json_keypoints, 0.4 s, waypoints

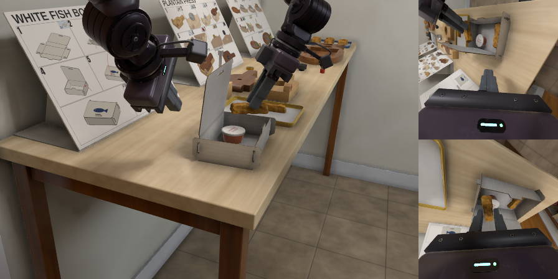R 384 -126 92, 45 12 -88, -24 97 0, 24. L 512 56 133, -15 -69 -70, 5 71 -71, 0. Base. Camera 337 664 342, 16 -90 -40, -98 -19 2
{"right": {"points": [329.9, -140.2, 198.4, 389.5, -147.7, 92.2, 378.7, -105.0, 92.2]}, "left": {"points": [529.3, 139.4, 218.0, 512.2, 63.1, 126.4, 511.3, 49.0, 140.5]}, "base": [0.0, 0.0, 0.000]}

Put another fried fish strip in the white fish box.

{"right": {"points": [335.7, -68.5, 195.7, 390.9, -90.7, 89.7, 393.0, -52.3, 89.8]}, "left": {"points": [529.3, 139.9, 217.9, 512.2, 63.6, 126.2, 511.3, 49.3, 140.6]}}
